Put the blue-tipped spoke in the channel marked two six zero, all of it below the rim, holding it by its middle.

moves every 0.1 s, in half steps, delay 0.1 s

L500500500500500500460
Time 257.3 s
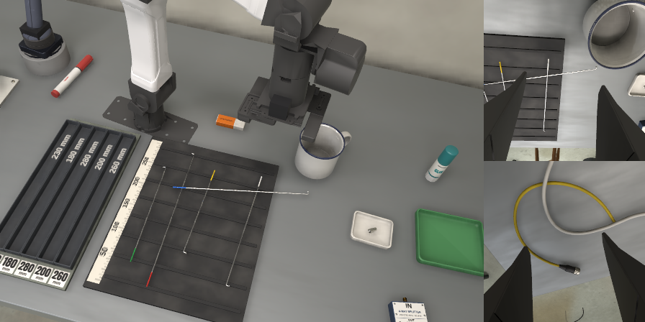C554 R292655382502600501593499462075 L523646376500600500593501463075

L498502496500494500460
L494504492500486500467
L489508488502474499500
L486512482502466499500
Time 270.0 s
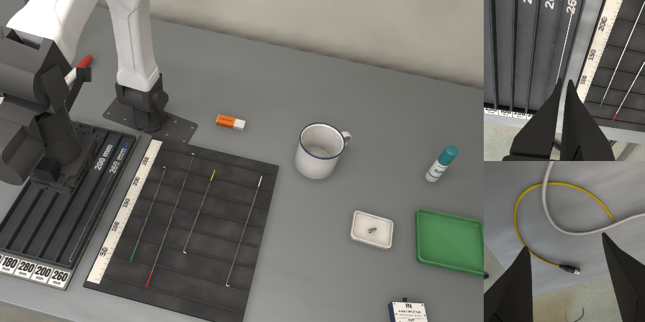C554 R292655382502600501593499462075 L445654356506600508597496476007

hold
hold
hold
hold
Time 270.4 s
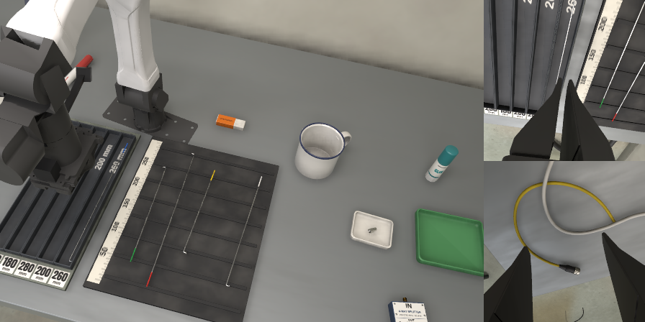C554 R292655382502600501593499462075 L445654356506600508597496476007

done
